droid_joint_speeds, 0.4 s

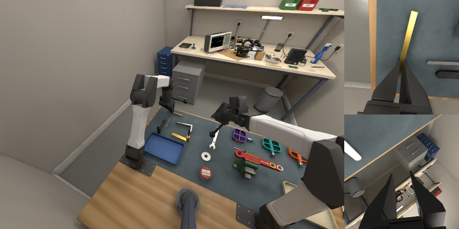R joints 35 9 111 8 92 40, 439 -12 111, 67 41 -62, -9 87 48, 31. L joints -2 35 81 65 89 86, 470 271 21, -2 -2 -100, -100 2 2, 7. Camera -87 32 643, 62 27 -73, 40 -92 0

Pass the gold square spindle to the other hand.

[0.45, -0.21, 0.43, -0.78, 0.02, 0.45, 0.58, -0.05, -0.37, -0.08, 0.25, -0.37, -0.33, 1.00]
